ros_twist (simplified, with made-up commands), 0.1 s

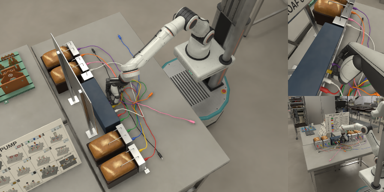R 785 132 47, 36 41 -84, 1 -90 -44, 0, tips 25 51 155, 26 78 157, 9 64 89, -15 62 79, -31 60 72. Base. Camera 1110 931 1583, -29 -42 -86, -86 51 4

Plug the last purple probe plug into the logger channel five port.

twist: {linear: {x: -0.039, y: 0.007, z: -0.017}, angular: {x: -0.02, y: -0.20, z: -0.26}}
gripper: {position: 0.001}
thumb: {thumb_x: 0.000, thumb_y: 0.000, thumb_z: 0.000}
index: {index_x: 0.001, index_y: 0.013, index_z: 0.000}
middle: {middle_x: 0.000, middle_y: 0.000, middle_z: 0.000}
ring: {ring_x: 0.000, ring_y: 0.000, ring_z: 0.000}
little: {little_x: 0.000, little_y: 0.000, little_z: 0.000}
cmd_vel: {linear: {x: 0.000, y: 0.000}, angular: {z: 0.00}}
